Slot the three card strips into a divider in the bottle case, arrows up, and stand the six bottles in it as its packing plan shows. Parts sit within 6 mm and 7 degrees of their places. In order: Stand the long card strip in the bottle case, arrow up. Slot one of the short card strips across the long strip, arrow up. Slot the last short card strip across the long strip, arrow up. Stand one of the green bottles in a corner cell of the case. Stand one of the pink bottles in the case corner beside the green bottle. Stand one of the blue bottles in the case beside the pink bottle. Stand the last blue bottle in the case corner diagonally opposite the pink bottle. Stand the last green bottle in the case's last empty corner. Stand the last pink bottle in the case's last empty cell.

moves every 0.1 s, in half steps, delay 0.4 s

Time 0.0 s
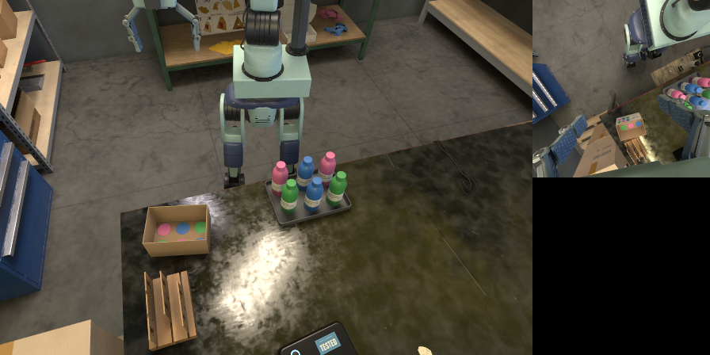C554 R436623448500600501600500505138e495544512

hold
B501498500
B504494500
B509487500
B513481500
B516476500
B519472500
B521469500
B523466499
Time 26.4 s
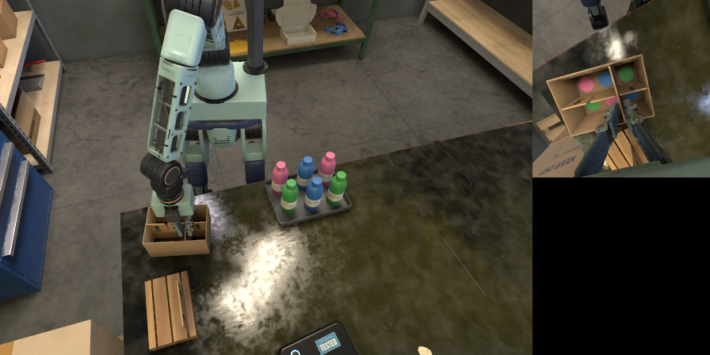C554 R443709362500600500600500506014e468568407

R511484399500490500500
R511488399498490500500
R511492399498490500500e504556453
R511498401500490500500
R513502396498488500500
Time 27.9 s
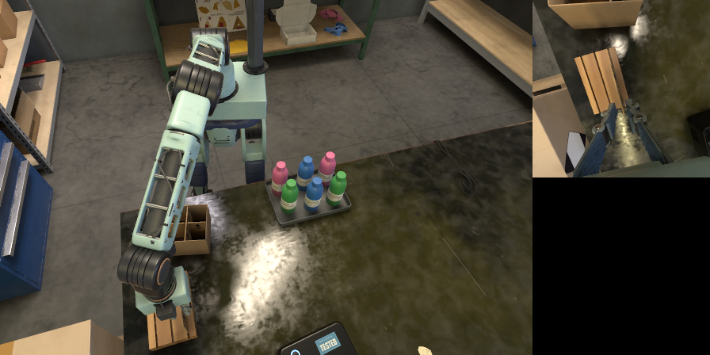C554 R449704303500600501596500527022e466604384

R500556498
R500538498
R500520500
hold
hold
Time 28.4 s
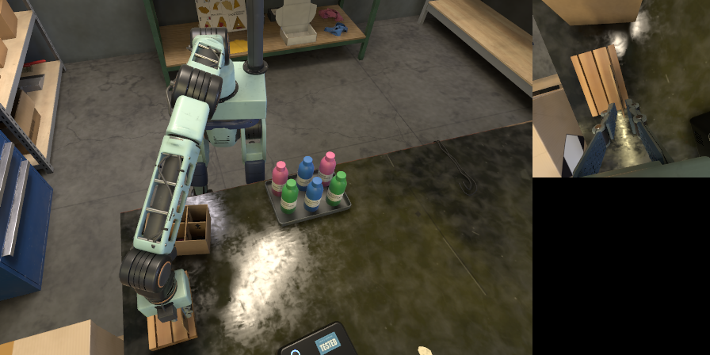C554 R449710303500600500596499527022e465607383

R500498500500500500478
R500500500
hold
hold
hold
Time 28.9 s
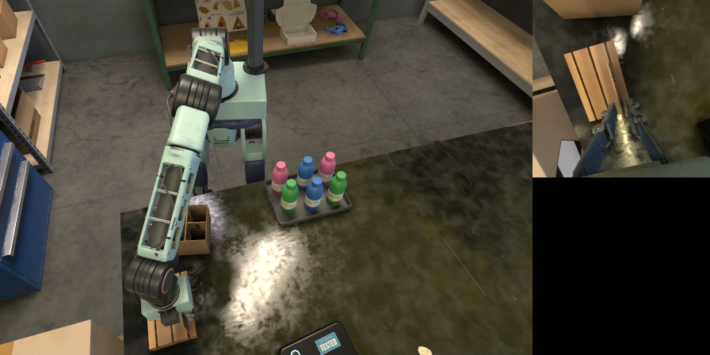C554 R449715303500600500596499527022e465610382

hold
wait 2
R500466502
R499432506
R492416526
R482424548e515414538
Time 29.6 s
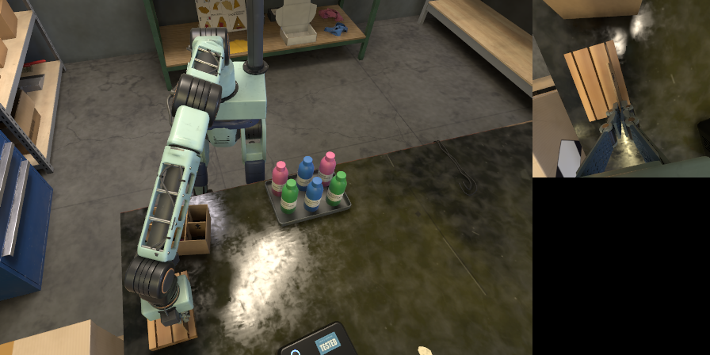C554 R449715303500600500596499527002e465610382

R475432567
R473444580
R470460586
R469468591
R469476591
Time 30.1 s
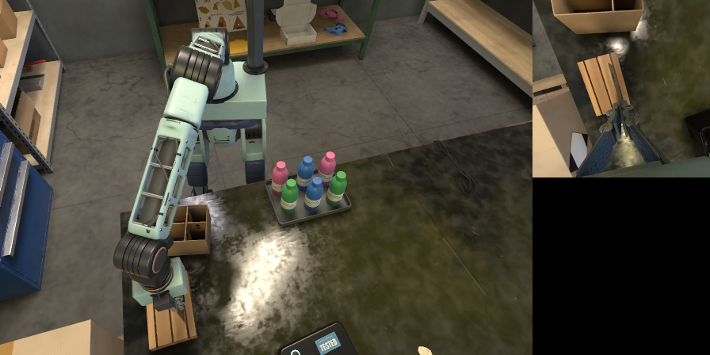C554 R447699308500600499596500527002e467595387

R469480593
R467484593
R468488595
R467494593
R469500589
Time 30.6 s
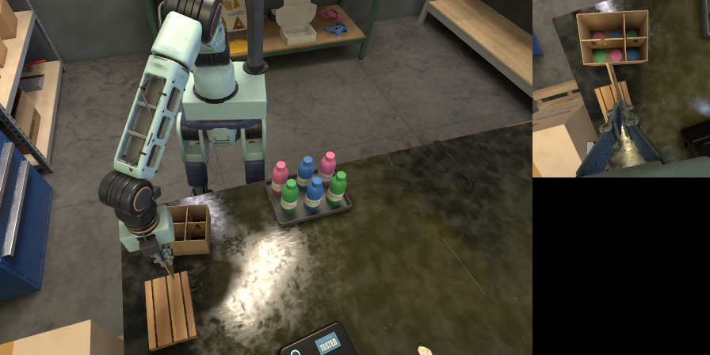C554 R439688332501600499596500527002e466572403

R478512563
R488520535500500502500e501498504
R494516513
hold
hold
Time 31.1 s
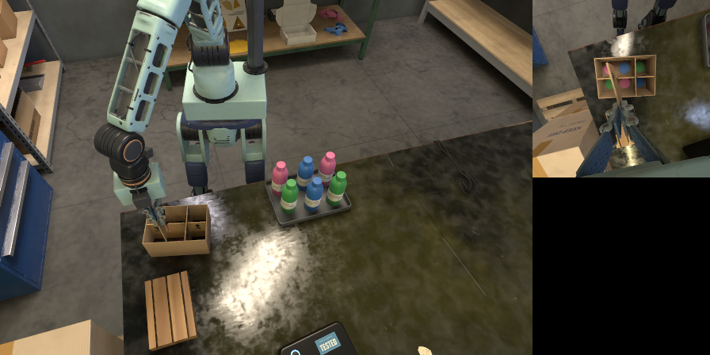C554 R431685358501600500596499527002e462559418

hold
R504510489
R507520481
R504522485
R501516496500500500500
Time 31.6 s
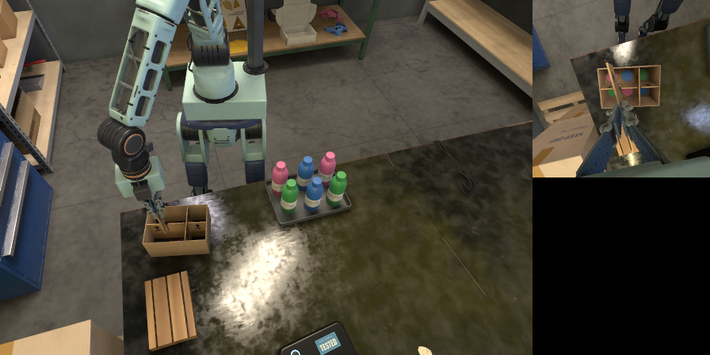C554 R429688363500600500596500527002e462558418

R500514500
R500518500
R500522500500502500500
R498526500500506500500
R496532499500518500500
